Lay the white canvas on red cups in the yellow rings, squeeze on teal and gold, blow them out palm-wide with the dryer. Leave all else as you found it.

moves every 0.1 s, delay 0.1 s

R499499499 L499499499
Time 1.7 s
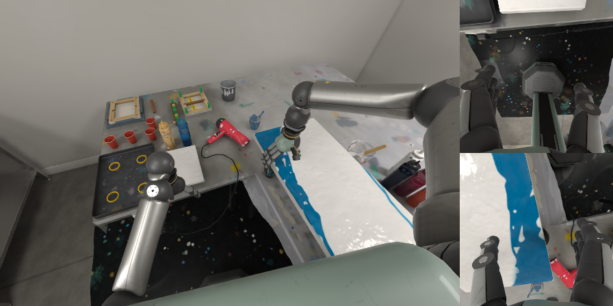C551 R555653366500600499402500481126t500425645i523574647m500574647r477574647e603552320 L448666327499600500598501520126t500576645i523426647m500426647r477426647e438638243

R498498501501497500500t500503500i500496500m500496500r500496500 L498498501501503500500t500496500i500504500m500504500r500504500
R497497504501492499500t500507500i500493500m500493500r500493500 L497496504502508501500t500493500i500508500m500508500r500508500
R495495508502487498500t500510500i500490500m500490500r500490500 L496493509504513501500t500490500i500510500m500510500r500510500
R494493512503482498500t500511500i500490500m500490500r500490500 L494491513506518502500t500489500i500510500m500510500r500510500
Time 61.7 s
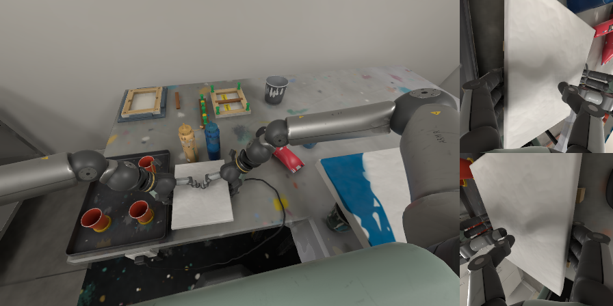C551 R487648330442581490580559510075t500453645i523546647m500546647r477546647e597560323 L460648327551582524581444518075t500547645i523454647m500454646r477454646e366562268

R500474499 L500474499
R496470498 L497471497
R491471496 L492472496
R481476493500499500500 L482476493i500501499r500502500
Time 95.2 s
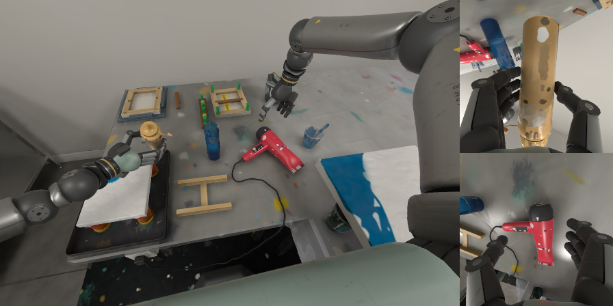C551 R545617398483599501584514553100t500440645i523558647m500558647r477558647e581526326 L434609352549521585427456553050t500536645i523469646m500468646r477471647e356565238

L461484476524510514500
L459486475525510514500
L460486476525510514500
L461486476524510514500
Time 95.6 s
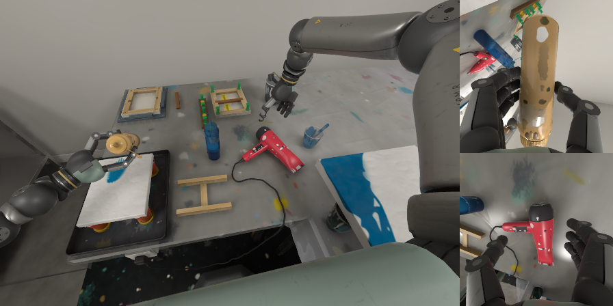C551 R545617398483599501584514553100t500440645i523558647m500558647r477558647e581526326 L416603342560503580448425541050t500536644i523468646m500468646r477471647e354561222

L460485476525511514500
L462485478525510514500
L464487481525509514500
L474492493524505516500
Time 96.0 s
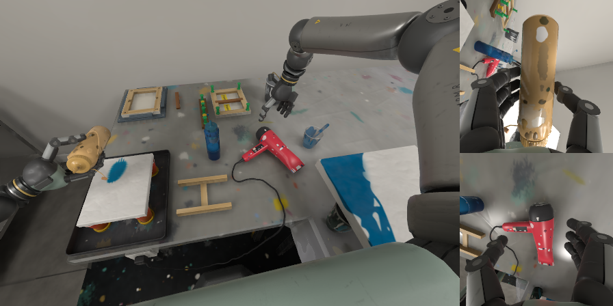C551 R545617398483599501584514553100t500440645i523558647m500558647r477558647e581526326 L399597332572489569471406516050t500536644i523468646m500468646r477471647e354559216

L485497506523501518500
L492499515523498519500
L495501517523496519500e501507524
L498501511523495519500
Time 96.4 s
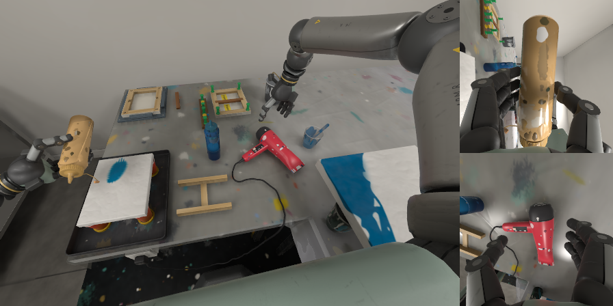C551 R545618398483599501584514552100t500440645i523558647m500558647r477558647e581526326 L392596335576487564498402482050t500535644i523468646m500467646r477471647e354561221

L501501503523495518500
L504502494522496518500
L507501489522496519500
L510501485522496519500
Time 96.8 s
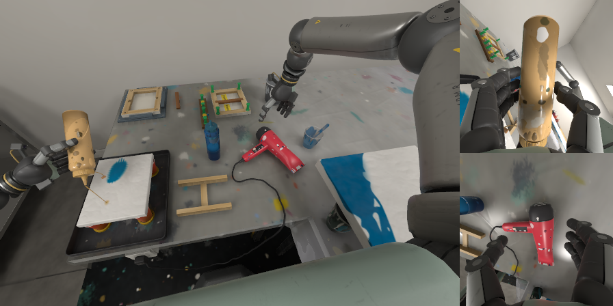C551 R545618398483599501584514552100t500440645i523558647m500558647r477558647e581526326 L392598335576486564526417451050t500535644i523468646m500467646r477471647e354562225

L511501483522496518500t500493500m500506499r500506499
L511501484519496517500
L510502486517497515500
L509500489513498511500
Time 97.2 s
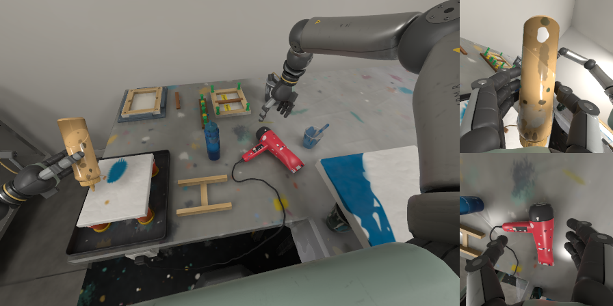C551 R545618398483599501584514553100t500440645i523558647m500558647r477558647e581526326 L396599329575486564548445432050t500536645i523468646m500468646r477471647e354560220

L507500492509499507500
L504499495505499504500
hold
hold
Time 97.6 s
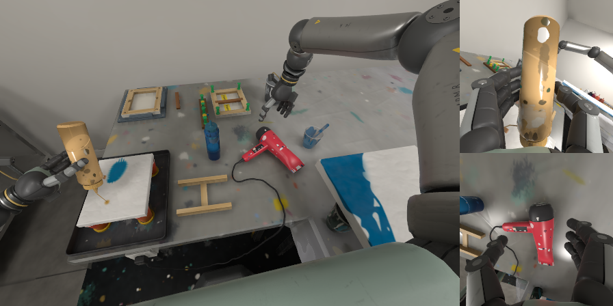C551 R545618398483599501584514552100t500440645i523558647m500558647r477558647e581526326 L398599326575486564554459427050t500536645i523469646m500468646r477471647e354560217

hold
hold
hold
hold
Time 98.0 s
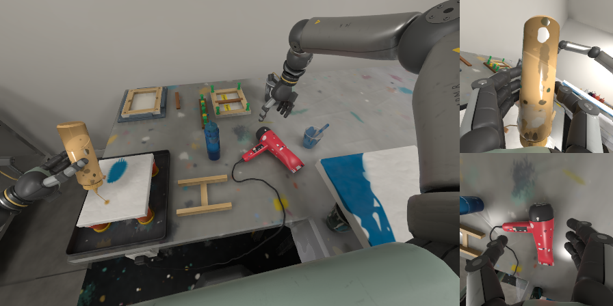C551 R545618398483599501584514553100t500440645i523558647m500558647r477558647e581526326 L398599326575486564554458427050t500536645i523469646m500468646r477471647e354560217

hold
hold
L502498499
hold
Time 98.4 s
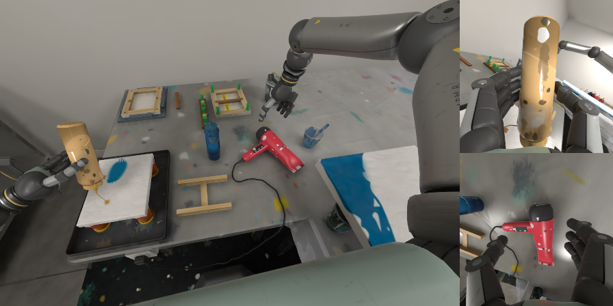C551 R545618398483599501584514553100t500440645i523558647m500558647r477558647e581526326 L398599326575486564554458427050t500536645i523469646m500468646r477471647e354560217

hold
hold
Lt500486497i500509499m500508499r500508498
Lt500478494i500513497m500513497r500512496
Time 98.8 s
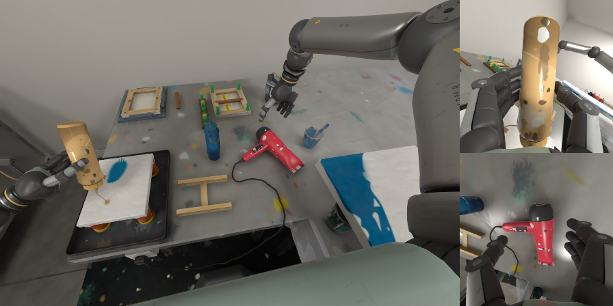C551 R545618398483599501584514552100t500440645i523558647m500558647r477558647e581526326 L398599326575486564554458427050t500536645i523469646m500468646r477471647e354560217

Lt500476493i500514497r500513496
L502498500i500515497m500514498r500514497
L502498501t500477494m500514497
L502498503r500514497
